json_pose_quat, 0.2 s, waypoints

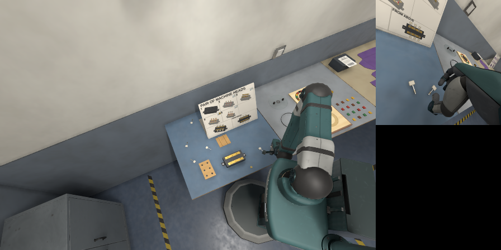R 66 -311 69, 4 1 -100, -9 -100 -1, 13, tips 17 27 106, 17 67 108, 6 43 74. Base. Camera 337 203 1205, 25 -43 -87, -95 -29 -13
{"arm": {"position": [0.066, -0.311, 0.069], "rotation": [0.006, -0.999, 0.043, -0.019], "gripper": 0.013, "thumb": [0.017, 0.027, 0.106], "index": [0.017, 0.067, 0.108], "middle": [0.006, 0.043, 0.074]}, "base": [0.000, 0.000, 0.000]}

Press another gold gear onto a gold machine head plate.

{"arm": {"position": [0.023, -0.306, 0.050], "rotation": [0.000, -0.996, 0.091, -0.005], "index": [0.017, 0.066, 0.108], "middle": [0.006, 0.044, 0.074]}}
